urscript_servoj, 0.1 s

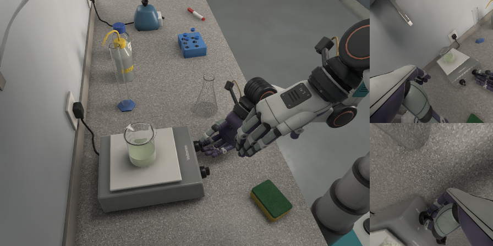R joints 6 -2 -3 113 12 -76 165, 547 -119 53, 93 34 -15, -15 -2 -99, 12, tips 15 34 121, 20 62 123, 4 61 123, -13 62 120, -28 64 108. L joints 92 38 -75 122 61 -98 79, 474 62 291, 0 0 -100, -100 0 0, 93, tips 15 10 122, 21 -103 119, 4 -105 123, -13 -106 119, -28 -102 98. Torso joints 511. Camera 691 364 705, -12 -66 -75, -99 17 1
servoj([0.1100, -0.0323, -0.0575, 1.9807, 0.2129, -1.3305, 2.8840]) # right
rq_move(223) # right
set_thumb([0.015, 0.034, 0.121]) # right
set_index([0.020, 0.062, 0.123]) # right
set_middle([0.004, 0.061, 0.123]) # right
set_ring([-0.013, 0.062, 0.120]) # right
set_little([-0.028, 0.064, 0.108]) # right
servoj([1.5974, 0.6552, -1.3065, 2.1332, 1.0716, -1.7042, 1.3759]) # left
rq_move(0) # left
set_thumb([0.015, 0.010, 0.122]) # left
set_index([0.021, -0.103, 0.119]) # left
set_middle([0.004, -0.105, 0.123]) # left
set_ring([-0.013, -0.106, 0.119]) # left
set_little([-0.028, -0.102, 0.098]) # left
set_torso([0.511])

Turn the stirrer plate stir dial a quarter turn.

servoj([0.1129, -0.0321, -0.0581, 1.9746, 0.2113, -1.3296, 2.8835]) # right
rq_move(125) # right
set_thumb([0.015, 0.013, 0.121]) # right
set_index([0.021, 0.078, 0.123]) # right
set_middle([0.004, 0.080, 0.123]) # right
set_ring([-0.013, 0.081, 0.120]) # right
set_little([-0.028, 0.078, 0.107]) # right
